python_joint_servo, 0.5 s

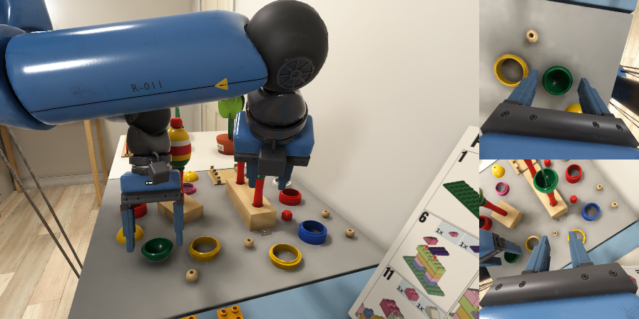R joints 13 6 93 34 -92 104, 515 -186 171, 23 53 -82, 92 -40 0, 35. L joints -46 6 76 12 -72 130, 340 -116 38, -2 -26 -97, -100 6 0, 71. Torso joints 830. Base. Camera 347 -536 339, 31 89 -34, 95 -31 4
right.servo_j([0.225, 0.107, 1.631, 0.601, -1.607, 1.816])
right.gripper.move(0.035)
left.servo_j([-0.805, 0.097, 1.328, 0.204, -1.254, 2.268])
left.gripper.move(0.071)
torso.move(0.830)
base.move(0.000, 0.000, 0.000)

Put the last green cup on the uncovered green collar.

right.servo_j([0.226, 0.109, 1.630, 0.601, -1.608, 1.816])
left.servo_j([-0.806, 0.106, 1.271, 0.207, -1.206, 2.263])
